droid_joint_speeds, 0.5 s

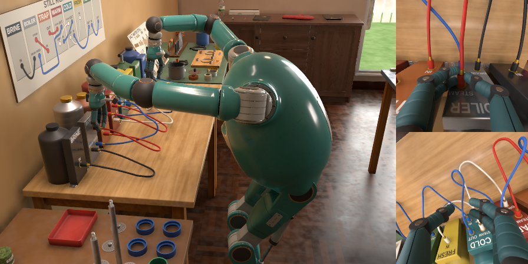R joints 108 96 -70 109 105 -94 -20, 459 -355 220, 4 -2 -100, 49 87 1, 26, tips 0 -22 146, 12 21 147, -12 21 146. L joints 117 23 -75 46 90 -90 -47, 635 -6 138, 7 1 -100, 9 100 1, 7, tips 0 11 144, 12 -11 146, -12 -14 146. Torso joints 407. Base. Camera 161 1375 821, 6 -89 -45, -100 -5 -2

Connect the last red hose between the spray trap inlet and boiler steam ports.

[0.00, 0.00, 0.00, -0.01, 0.00, 0.00, -0.01, 0.79, 0.000, 0.000, 0.000, 0.000, 0.000, 0.000, 0.000, 0.000, 0.000, 0.01, -0.04, 0.00, -0.09, -0.01, 0.01, -0.04, 1.00, 0.000, 0.000, 0.000, 0.000, 0.000, 0.000, 0.000, 0.000, 0.000, 0.000, 0.000, 0.000, 0.000]
